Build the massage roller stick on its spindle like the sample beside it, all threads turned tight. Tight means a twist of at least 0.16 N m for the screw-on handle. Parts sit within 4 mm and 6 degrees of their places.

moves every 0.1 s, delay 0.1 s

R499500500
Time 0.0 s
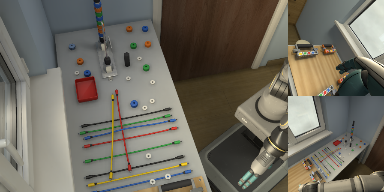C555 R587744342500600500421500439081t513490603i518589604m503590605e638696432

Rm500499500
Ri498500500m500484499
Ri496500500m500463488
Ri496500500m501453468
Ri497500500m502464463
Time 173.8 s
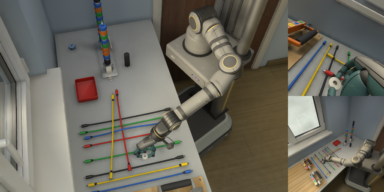C555 R501816393501594467400500499010t514523590i515554592m505537557e587744453

R477463554500511500500i501494497m500500498e506472504
R476463554500510500500m500501498e502471504
R476463554500509500500e499472504
R475463554501508500500e496472504
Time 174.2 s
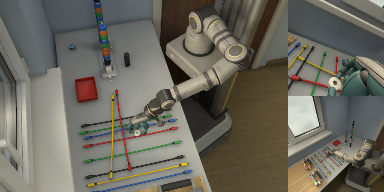C555 R493803413496594467401500513010t514523590i515554592m505537554e589732455

R475463554501507500500e493473504
R475464553501506500500e489474504
R474464552500505500500e487476503
R474464552500504500500
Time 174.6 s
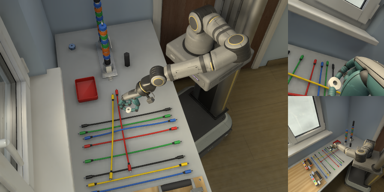C555 R484789433493594468402500522010t514523590i515554592m505538553e587721456

R474463553500504500500t500503499i501495498m500500499
R475464553t500502499i501496498
R475465553501503500500m500500501e477479505
R475466554t500501499i500497499e475481505
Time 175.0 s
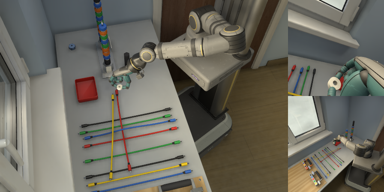C555 R475775453492594468404500526010t514523591i515554592m505538553e580711458

R476466554500502500500m500500502e473482506
R477467556500502500500m500500502
R478468557500503500500
R480470558500504500500m500499502
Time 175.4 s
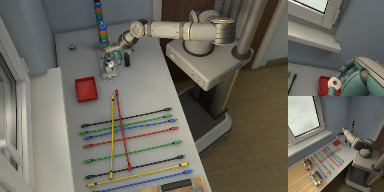C555 R466762473491594468404500529010t514523590i515554592m505537555e570704461

R481472559500504500500
R483474560500505500500e468485517
R485477562501505500500e468487518
R488482563501506500500e469488520
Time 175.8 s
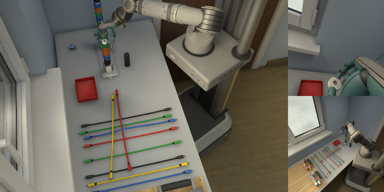C555 R459752495489594469406501534010t514523590i515554592m505537557e557696467

R490488561500506500500e471488522
R492499548500506501500e476491519
R495508533500505501500
R497508516
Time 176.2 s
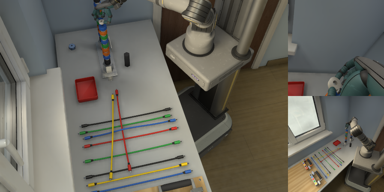C555 R455747518487594470409500541010t514523590i515554592m505537557e546692475

R499504506
hold
hold
hold
hold
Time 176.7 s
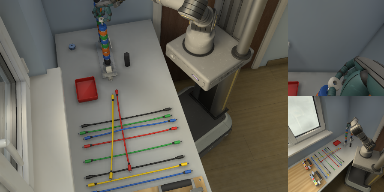C555 R455749522486594470410500543010t514523590i515554592m505537557e544691477

R500502500
R500503500
R500505500
R500506500
R500507500
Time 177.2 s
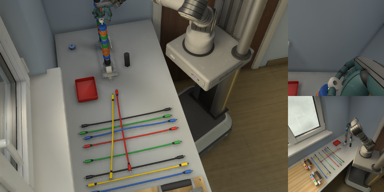C555 R455750522486594470410500543010t514523590i515554592m505537557e544691477

R500508500
R499509501
R499510500498500500500
R499507500492500504500
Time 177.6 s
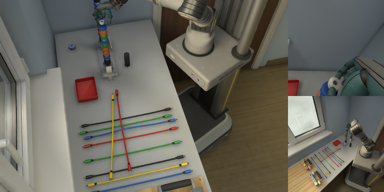C555 R455753522486594470410500543010t514523590i515554592m505537557e544691477

R500504500486500507500
R500502501490500505500
R500503501497500501500i500498499
R500504500502500499500t500501500i500499500
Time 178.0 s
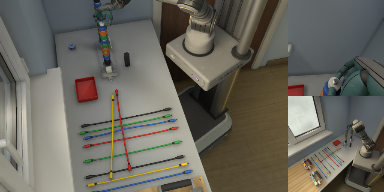C555 R455755522480589459410500543010t514523590i515554592m505537557e543687483

R500504500t500499500i500501500
Rt500498500i500501500
R499501500t500497500i500502499
Rt500497500i500502500
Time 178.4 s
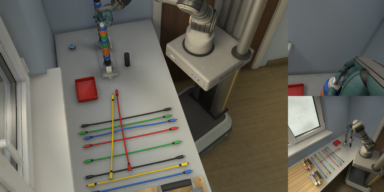C555 R455756522481590461410500543012t514522590i514556592m505537557e543688483

Rt499494500i499507500m500500501
Rt499494500i499507500m500500503
Rt499496500m500500504
Rt500499500m500500504
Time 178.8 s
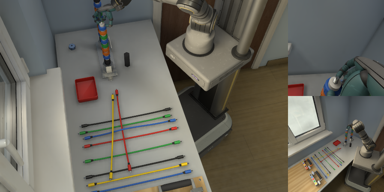C555 R455756522481590461410500543020t514516590i514561592m505536558e543688483

R500500501
R502499505
R505497512m500500501
R508493520e497498506
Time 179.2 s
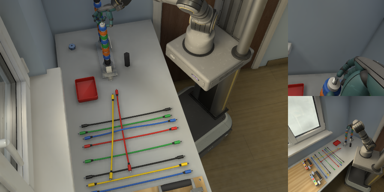C555 R455756522481590461410500543022t514515590i513564592m505536562e543688483

R511490526
R514489531
R515489531
R510493523
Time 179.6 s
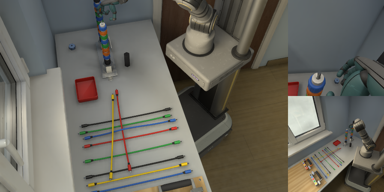C555 R459753531481590461410500543022t514515590i513564592m505536562e542686486

hold
R500499502
hold
hold
